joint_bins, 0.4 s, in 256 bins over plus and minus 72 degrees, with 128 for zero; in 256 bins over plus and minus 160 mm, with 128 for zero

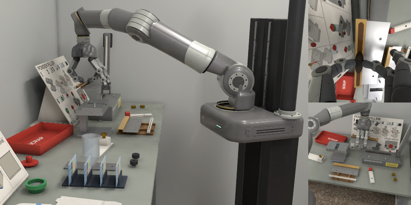R joints 20 59 -66 57 15 110 100, 521 -506 181, -4 1 -100, -90 44 4, 16, tips 0 -22 158, 30 95 176, 0 17 160, -30 94 176. Torso joints 691. Base. Camera 819 1273 493, -32 -92 -22, -94 33 2

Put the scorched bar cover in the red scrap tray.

112 128 125 132 131 128 145 2 128 128 128 128 128 128 128 128 128 128 128 128 128 128 128 128
